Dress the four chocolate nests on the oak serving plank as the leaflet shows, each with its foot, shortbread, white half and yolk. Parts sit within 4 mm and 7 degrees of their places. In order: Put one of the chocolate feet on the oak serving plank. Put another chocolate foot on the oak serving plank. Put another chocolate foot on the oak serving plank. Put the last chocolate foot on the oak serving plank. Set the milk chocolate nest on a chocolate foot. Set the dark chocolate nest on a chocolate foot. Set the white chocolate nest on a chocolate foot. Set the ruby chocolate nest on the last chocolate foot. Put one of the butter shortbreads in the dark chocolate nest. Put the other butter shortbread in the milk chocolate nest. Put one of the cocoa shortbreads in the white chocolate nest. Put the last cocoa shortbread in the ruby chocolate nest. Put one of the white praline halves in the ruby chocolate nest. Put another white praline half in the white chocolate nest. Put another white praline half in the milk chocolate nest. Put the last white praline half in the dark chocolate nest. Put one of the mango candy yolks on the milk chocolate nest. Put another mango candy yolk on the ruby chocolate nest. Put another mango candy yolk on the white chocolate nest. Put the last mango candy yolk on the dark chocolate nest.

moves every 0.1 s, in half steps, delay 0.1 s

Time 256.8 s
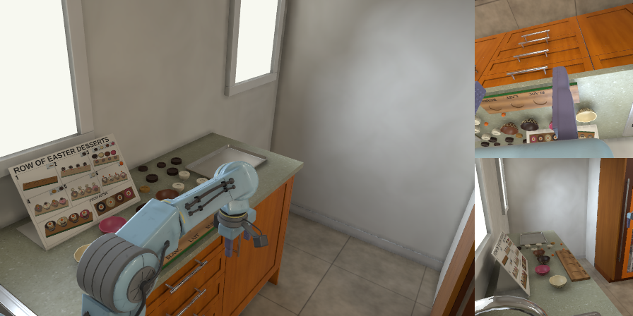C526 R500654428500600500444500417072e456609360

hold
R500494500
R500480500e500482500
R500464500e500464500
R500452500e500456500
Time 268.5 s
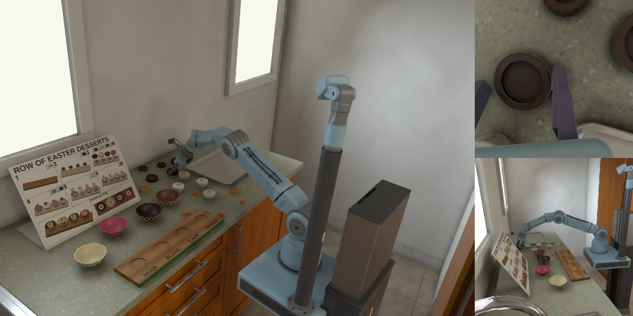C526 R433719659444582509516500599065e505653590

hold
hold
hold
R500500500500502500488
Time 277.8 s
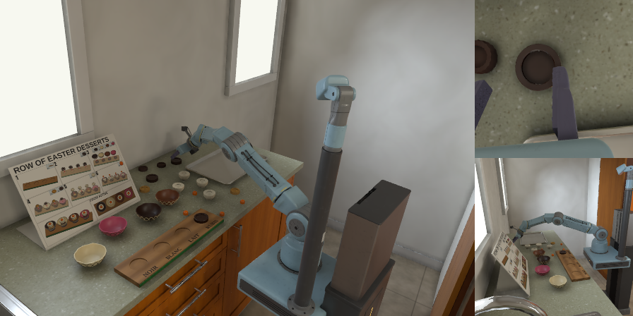C526 R438711683442572539556500583065e506657592

R490538518
R496532507
R496518498
R497514496
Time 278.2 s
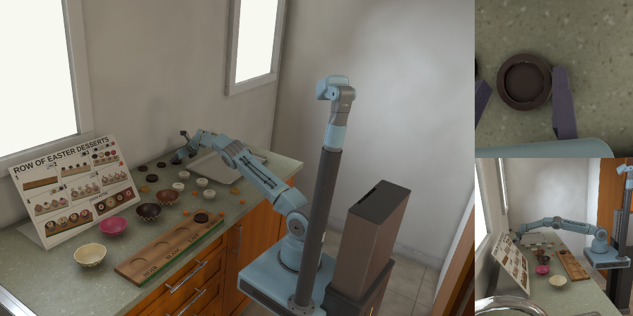C526 R436718686442572539556500583065e505667597

hold
R499502497
hold
R498500499500500500488
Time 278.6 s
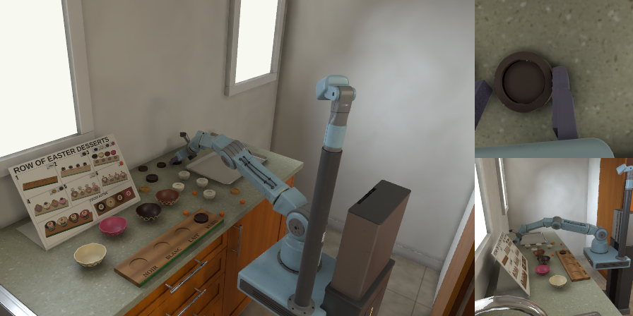C526 R436720686442572539556500583065e505667596

hold
hold
hold
hold
hold
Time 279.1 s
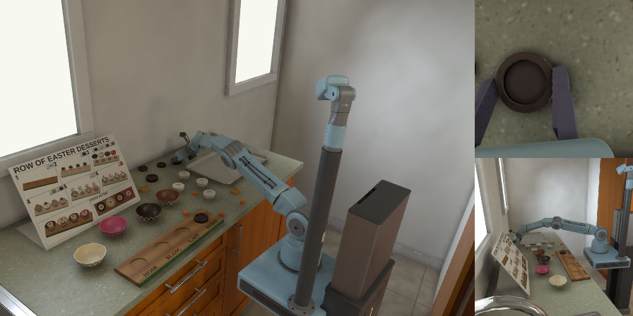C526 R436720686442571539556500583055e505667596

R500494500
R500488500
R499472497
R502458492
R505444471500498500500
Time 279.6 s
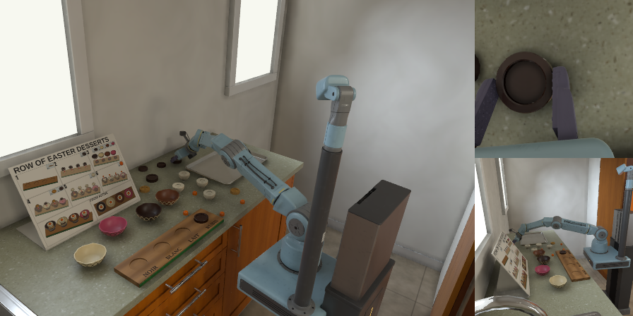C526 R436717685442572539556500583055e505666596

R510442448500496500500
R512448423500488500500
R513462405500480500500
R514474394498474499500
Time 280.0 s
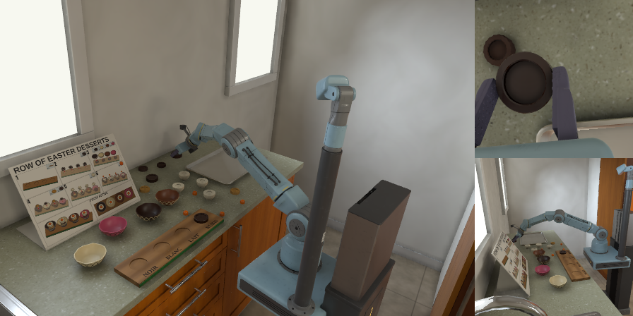C526 R438705675440571537552499585055e506648587

R514482389498470499500
R516490390498470499500
R518496391498470499500
R517498389498470499500
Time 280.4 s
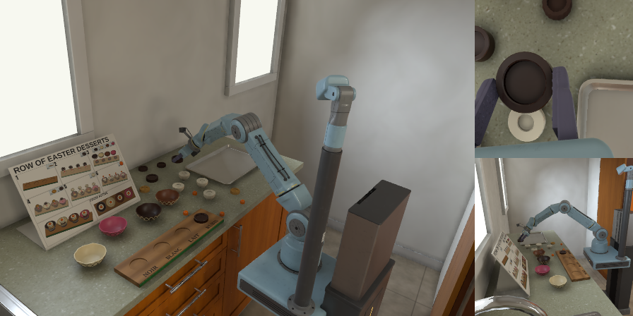C526 R441701652434571524534499594055e514629579

R517500389497470501500
R516500390498470499500
R518500391498470499500
R516500390498470499500
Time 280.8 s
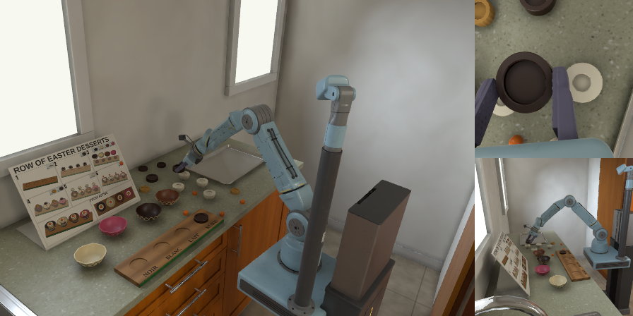C526 R444701628431572509512499599055e523618572

R518500391498470499500
R519500390498470499500
R519500390500470500500
R516500390500470500500
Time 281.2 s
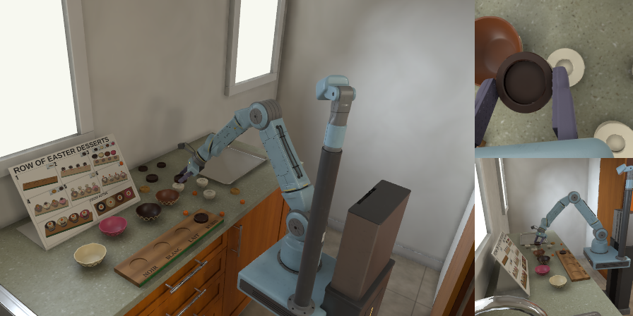C526 R448701604431572494490500600055e529610566

R516500390498470499500
R519500390498470499500
R519502390498470499500
R519504390498470499500
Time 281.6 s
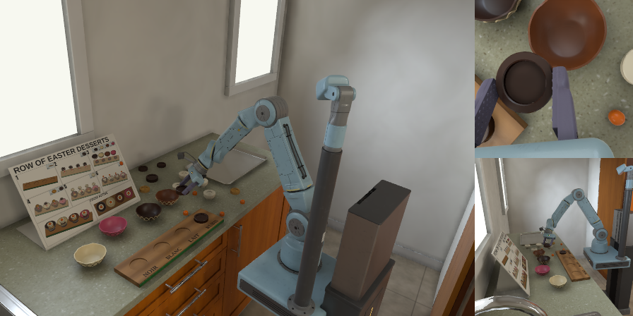C526 R452700580434572479469499595055e533605559

R518506391498470499500
R520512392498472499500
R518516399500476500500
R513524416500482500500
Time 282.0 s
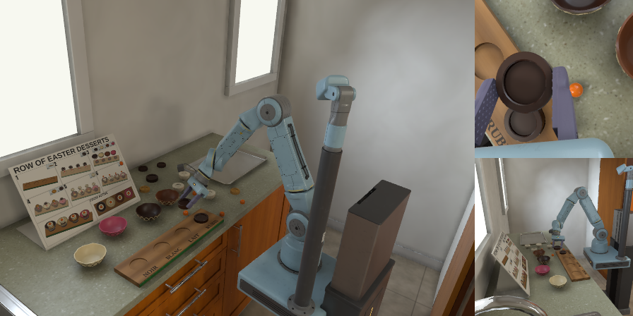C526 R456702556440572465449500586055e534603553

R510528435498490499500e486506504
R507528463498496499500
R504522484
R500512496
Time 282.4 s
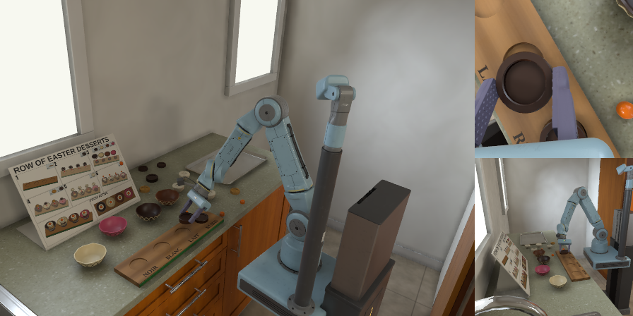C526 R458708542444572460442500581055e531604553

R500504500
R502500501
hold
R500500500
R497500496
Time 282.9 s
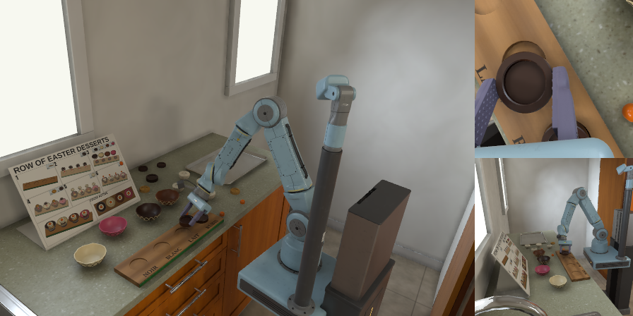C526 R459709541444572460442500581055e531604553

R496504491
R492512477499500502500
R488520468
R489524474
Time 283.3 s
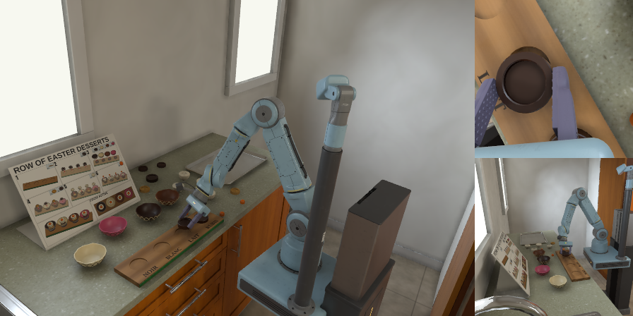C526 R457711538443572459442500581055e529605553

R496526486
R499520497
R500514500
R500508500
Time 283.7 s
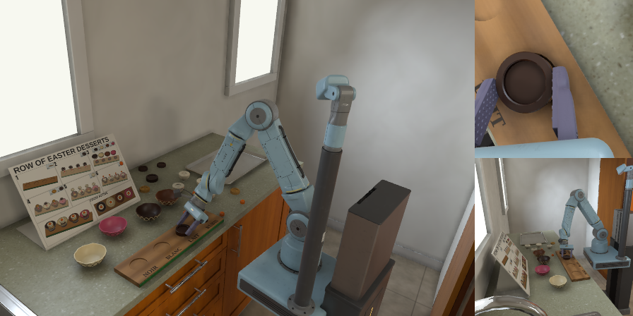C526 R456716536443572459442500581055e524607554

hold
R500500500
hold
hold
R500500500500500500506
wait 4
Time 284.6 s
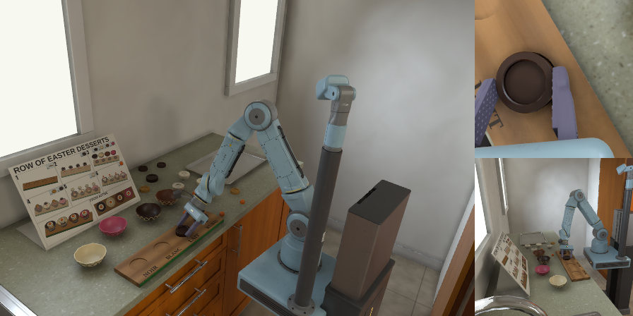C526 R456717535443572459442500581055e523608555

hold
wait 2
R499498502
R498494504
R498482504
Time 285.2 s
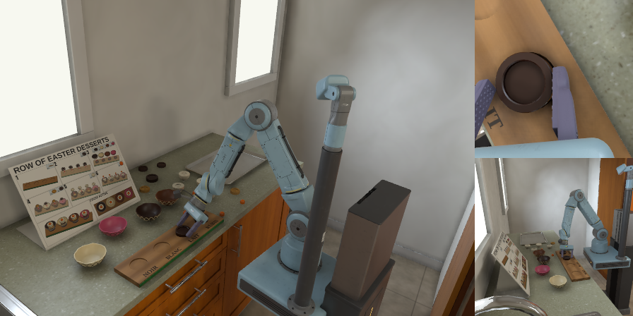C526 R456716536443572459442500581061e523608555

R496468507
R489456521500502500500
R479452543500506500504
R466460571502516496500
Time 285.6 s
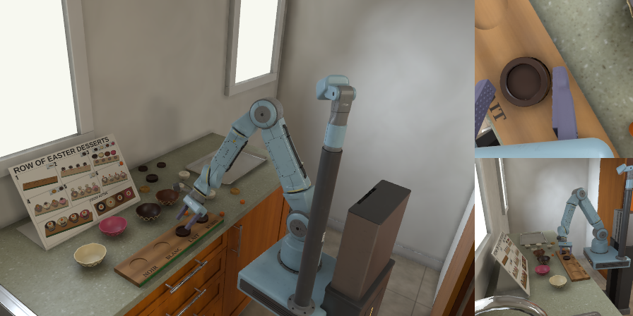C526 R454709539443572460443500582061e528605553

R459472594504524493500
R452484601504530493500
R452492606504534493500
R451498608504536493500
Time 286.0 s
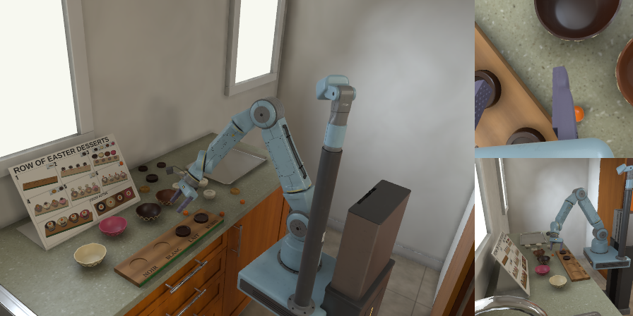C526 R445703559440575472459500591065e528605553

R451502608505536491500
R452504606503534490500
R454504607502534492500
R454506607502536492500
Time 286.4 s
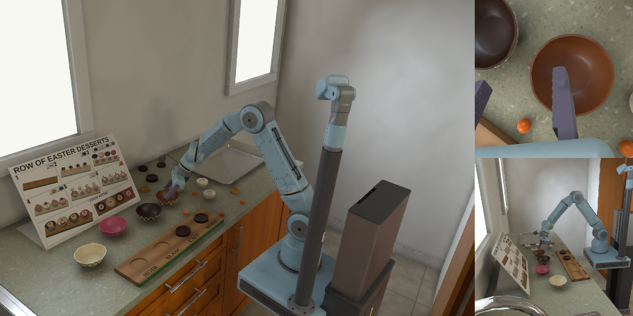C526 R435703582440580489483501599065e520610555

R454506607502536492500
R452506606500536491500
R455508605500534491500
R453510604500534491500
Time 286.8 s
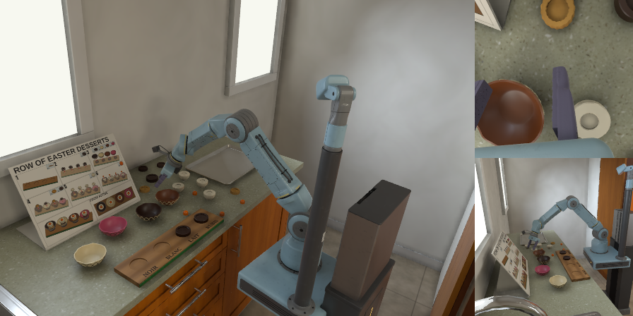C526 R425704606445583505510501600065e507620556

R454512602499534493500
R459514589498526495500
R468518571499516497500
R479518548501508498500
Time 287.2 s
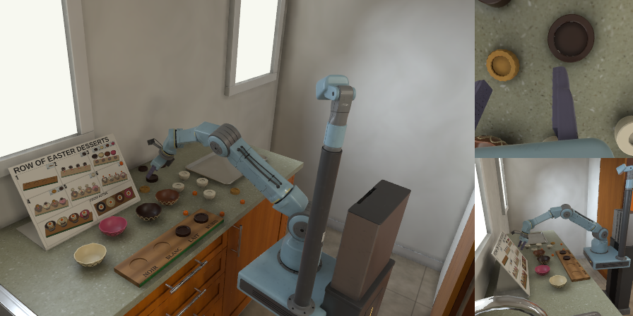C526 R416707626452587515531500595065e494636560

R488516526
R495508509
R498504504
hold
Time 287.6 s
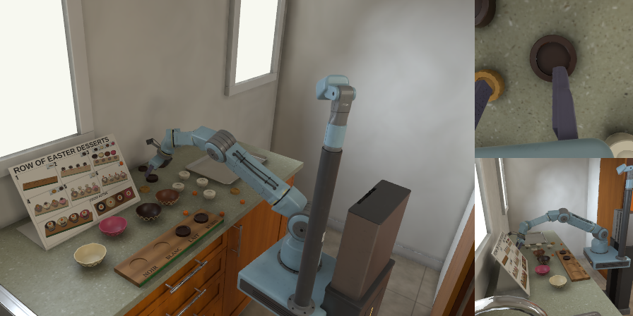C526 R414709631453587516533500595065e491644565

hold
R499508515
R498516529499500502500
R496530537
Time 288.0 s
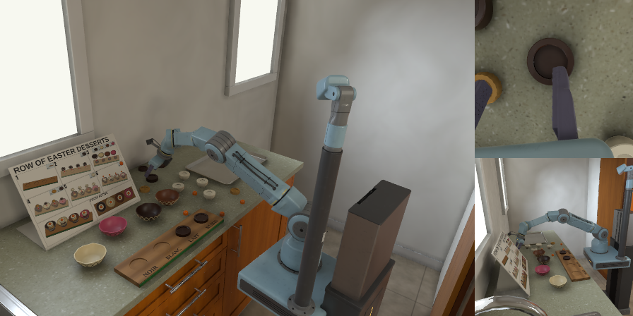C526 R414710633453587516533500595065e491646566

R496538532
R496540520
R499532506
R499520497
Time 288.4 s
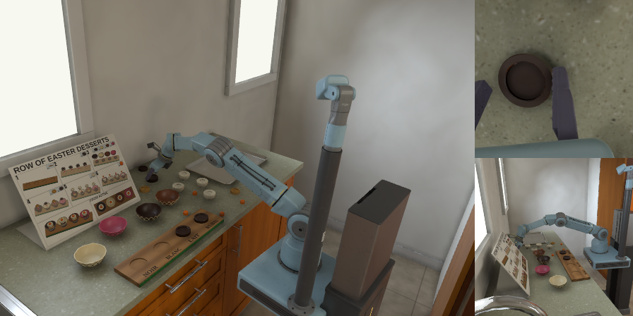C526 R413718639452586516533501595065e490654572

R499512497
R499508497
R499504497
R499500497
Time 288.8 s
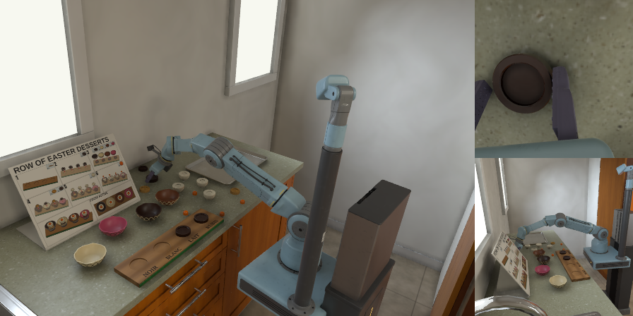C526 R413721638452586516533500595065e490655572

R498500499500502500488
R500498500
hold
hold
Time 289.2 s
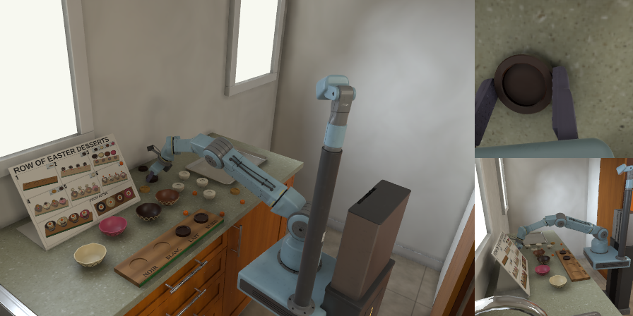C526 R413720638452586516533500594055e490655572

R500500500
R500500500500500500497
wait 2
R500494500
R500486500
R500470496
R502456488500498500500
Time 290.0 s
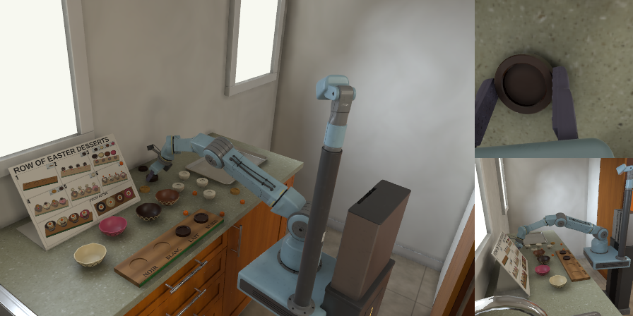C526 R413719638452586517533500594055e490654571

R506444467502496501500
R513442443500490500500
R518448416500480500500
R521462402500472500500
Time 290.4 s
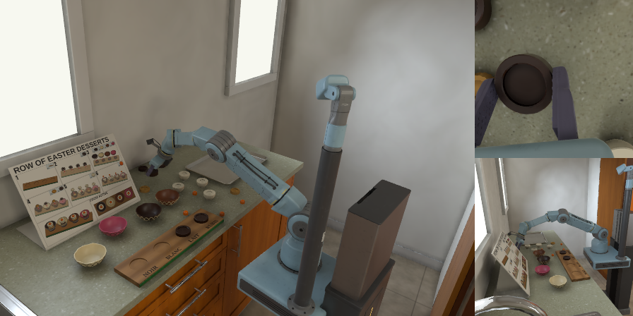C526 R414708631451586515530500595055e492643566

R522474392498468499500
R524484388498466499500
R524492388498466499500
R525496386498464499500
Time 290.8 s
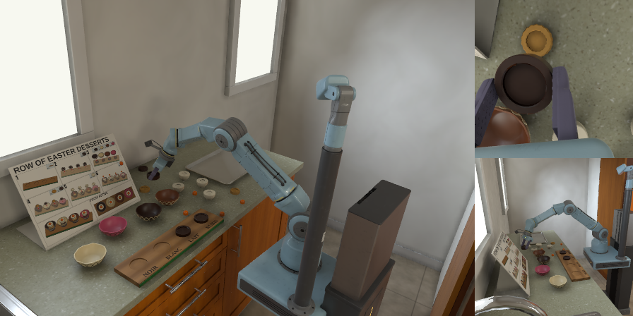C526 R419702609449586504508500600055e500627556

R524498388499464497500
R524500388499466497500
R525500386500466500500
R525500386500464500500
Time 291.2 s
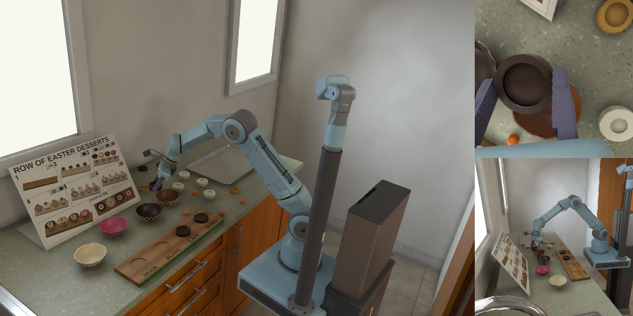C526 R424701585451586491482500598055e507617548

R526498389498464499500
R524500388498466499500
R527500387498466499500
R526500389501464498500
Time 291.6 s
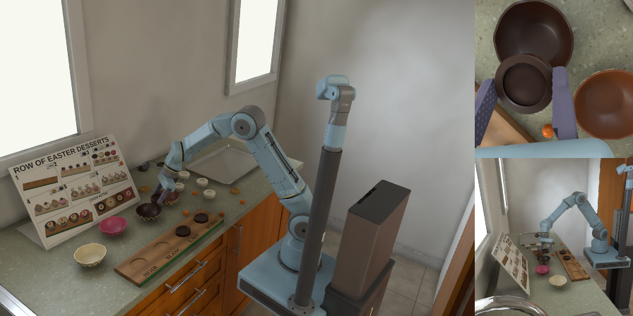C526 R430701560454586478457500590055e513611542

R525502391501464498500
R526506389498466499500
R527510392498468499500
R524514397500470500500
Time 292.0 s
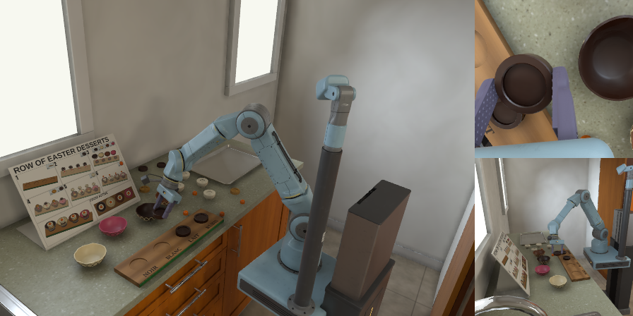C526 R435702536462587468435500576055e516607536

R521522411500476500500
R517528432500486500500
R510528460
R505524482
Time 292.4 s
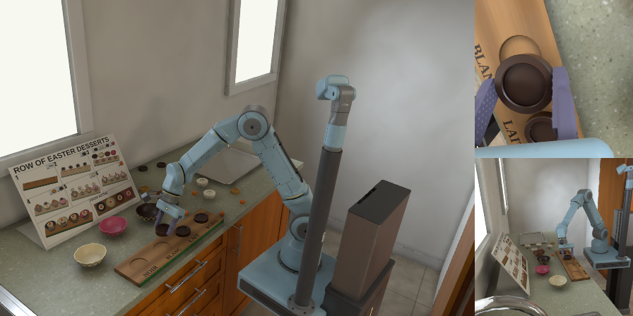C526 R440706517468587462423500564055e516607532

hold
R501504498
hold
R500500500
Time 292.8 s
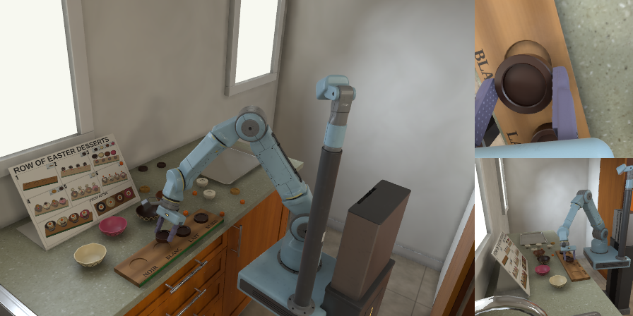C526 R440710515468587462423500563055e514608532

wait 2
R499502497
R496512486e490508506
R494522477498500499500
R496528482
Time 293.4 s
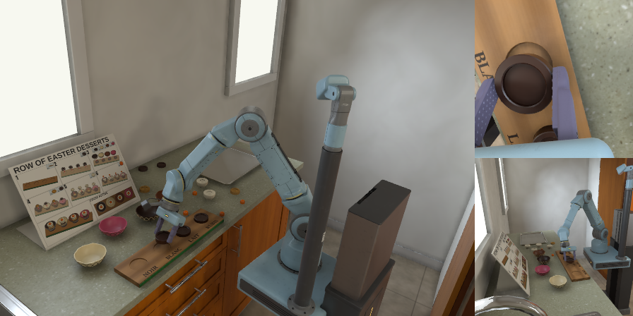C526 R440711513468587462423500563055e513609532

R500528491
R501520498499500502500
R500512500
R500508500
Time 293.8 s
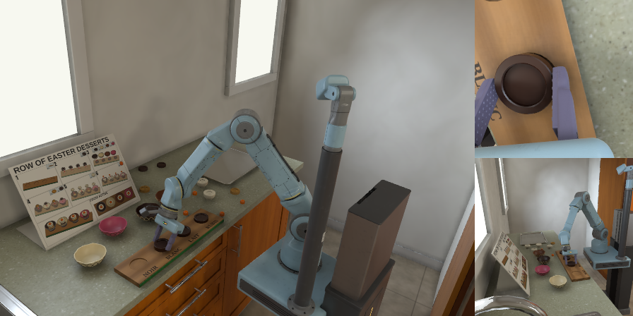C526 R440716511468586461423500564055e510611534

hold
hold
R500500500
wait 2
R500500500500500500506
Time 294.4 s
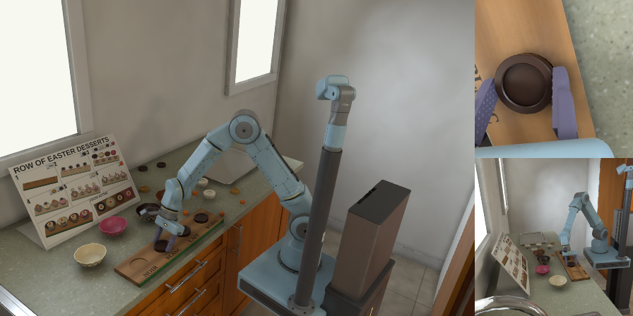C526 R440717511468586461423500563055e509612534

hold
hold
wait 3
R499498502
R497494501
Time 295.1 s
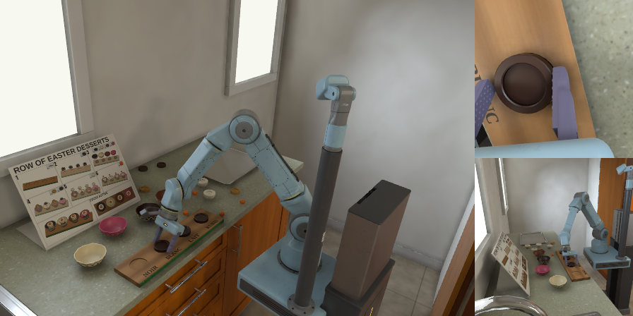C526 R440717511468586461423500563061e509612534

R496484503
R496472507
R495464527
R490464552500502500500
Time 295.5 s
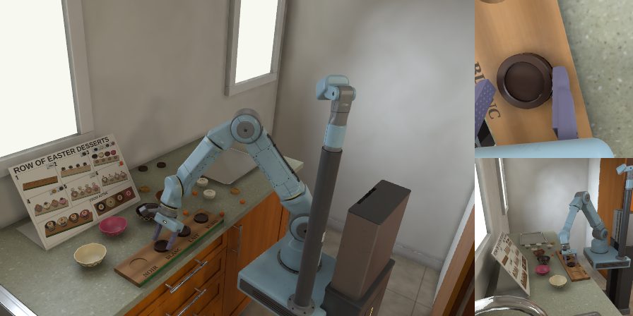C526 R439714512468586461423500563061e511610533

R487472579499510502500
R483480598496520503504
R479486609495528504500
R480492612495532504500
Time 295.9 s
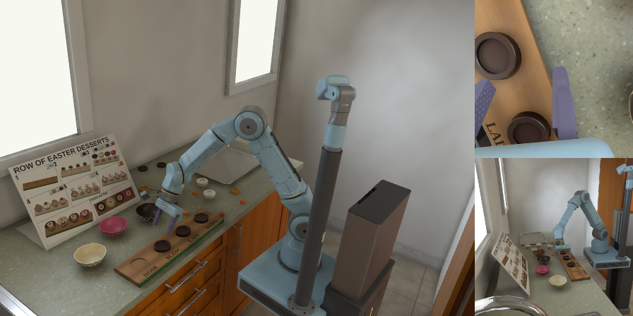C526 R436707527464585462428500569061e514609538

R480496612497532505500
R479496614497534505500
R480498612496534507500
R480500612496534507500
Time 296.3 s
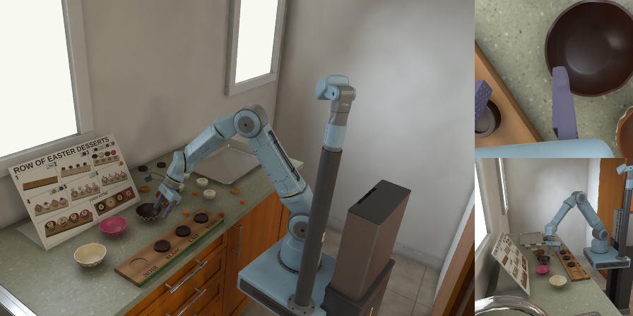C526 R432706552453583470446500584065e514611546

R478500616498534508500
R476498612499534506500
R471498612499534506500
R467498612498534508500
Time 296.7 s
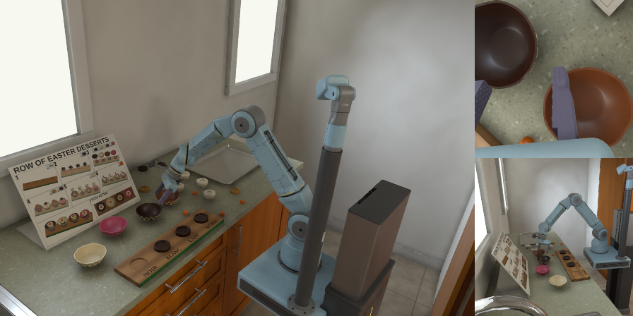C526 R428706576443580481469500595065e513615554

R462500609500534509500
R453500604501532507500
R438500598501534507500
R429500589501534507500
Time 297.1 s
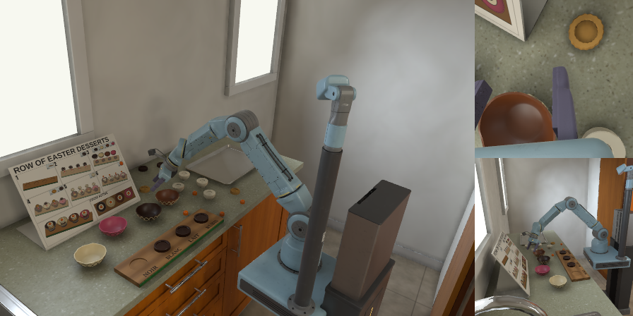C526 R419705600436576496494500600065e507623561

R416500575501532507500
R409502562502530508500
R414506549503522506500
R430510537503514504500
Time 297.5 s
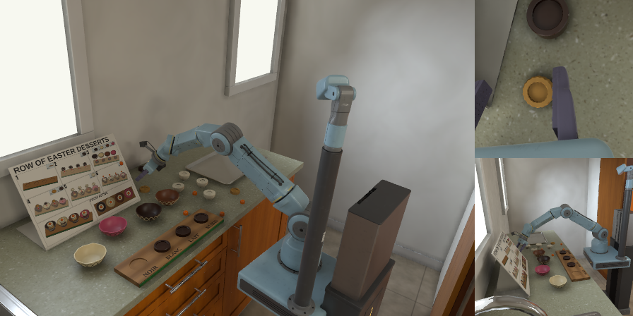C526 R403706618433573512518501598065e494638562

R455514524
R475516509
R490510501
hold
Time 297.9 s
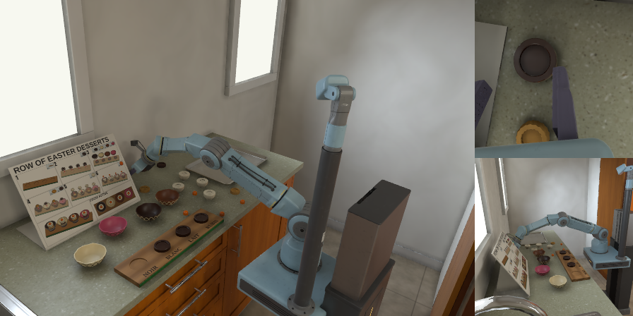C526 R392708623433572517524500597065e487652564

hold
R500500500
R499502502
R491506504
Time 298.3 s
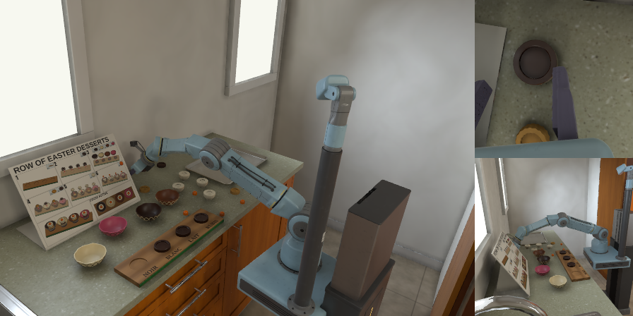C526 R392709623433572517524500597065e486652564

R482514508499500502500
R475528512
R475540512
R482540504
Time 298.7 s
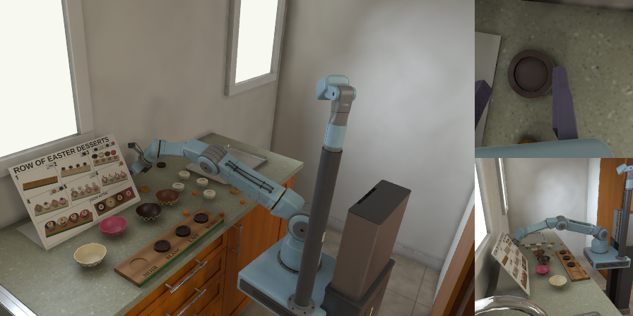C526 R388713625432572517524500597065e485659566

R494532499
R499520497501500503500
R499514497
R499506497
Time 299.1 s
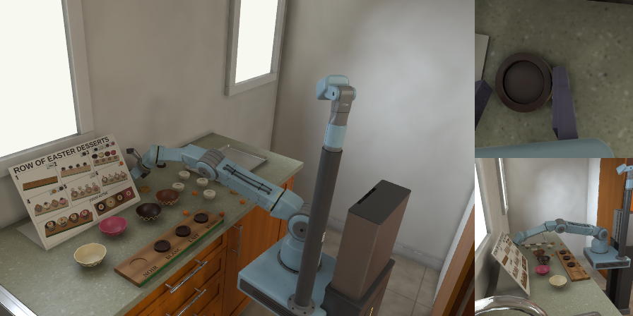C526 R386719625432571517524501597065e483665568

R499502497
hold
R500500500500500500488
R500500500
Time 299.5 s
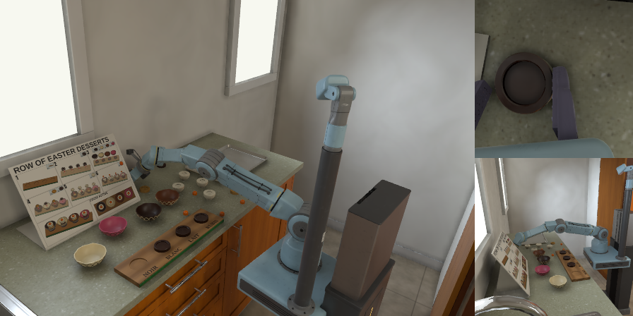C526 R386720625432571517524500597065e483665567

hold
hold
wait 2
R500496500
R500488500
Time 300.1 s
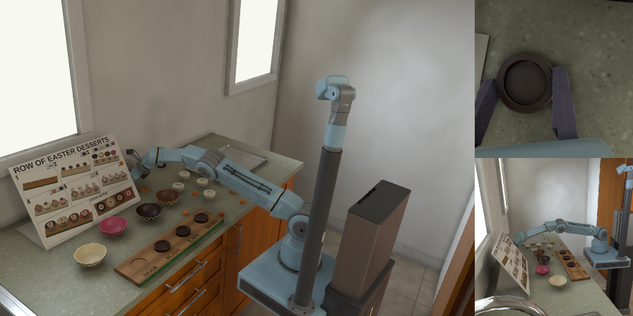C526 R386720625432571517524500597054e483665567

R501472498
R505458496
R516442488500498500500
R528434479500496500500
